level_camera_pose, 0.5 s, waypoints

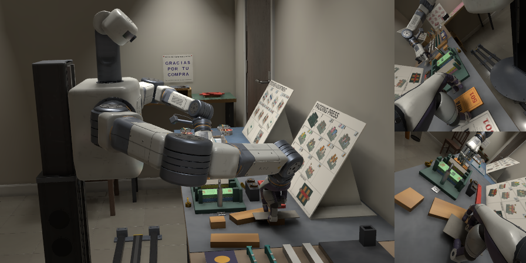R 181 512 1249, 0 100 0, -7 0 100, 29, tips 16 17 107, 16 78 108, 6 44 74, -10 40 65, -21 39 59. L -1 491 1646, 0 100 0, -9 0 100, 59, tips 15 -10 124, 24 -83 125, 7 -84 125, -10 -40 66, -21 -39 59. Base. Camera 1328, -1 21 98, 100 3 0
R545628562500600500493500600029t500500500i500500500m500500500r500500500l500500500 L500623662500600500491500600059t500500500i500500500m500500500r500500500l500500500 B500500500

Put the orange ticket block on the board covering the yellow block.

R544619563500600500493500600013t501507498i501495498m500500495r500500494l500500496 Lm500499500
